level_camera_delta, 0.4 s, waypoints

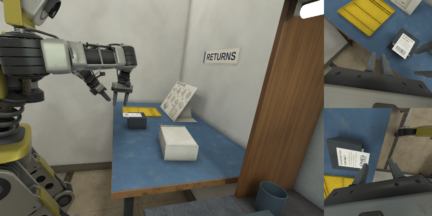R -224 238 915, -12 99 1, -73 -9 -67, 57. L -320 236 997, 49 74 45, 68 0 -74, 14. Base. Camera 1174, 3 25 97, 100 -10 0

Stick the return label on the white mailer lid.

R551495463500502500443 L521516500522526505538 B500500500
